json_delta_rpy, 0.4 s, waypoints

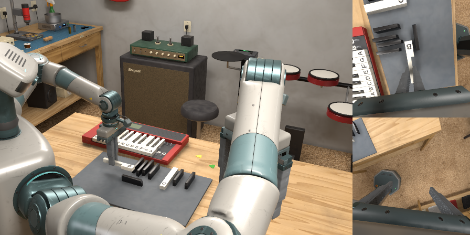R 387 -480 1272, 0 0 -100, 0 -100 0, 128. L 502 291 923, 0 0 -100, -90 -44 0, 11. Base. Camera -162 -900 1776, 57 69 -44, 78 -63 2

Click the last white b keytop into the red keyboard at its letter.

{"right": {"position": {"x": 0.6, "y": -0.2, "z": -0.1}}, "left": {"position": {"x": 76.8, "y": 1.1, "z": 18.8}, "rotation": {"roll": 0.0, "pitch": 0.3, "yaw": -27.0}, "grip": 0.00}, "base": {"forward": -0.1, "left": -0.2, "turn_left": 0.0}}
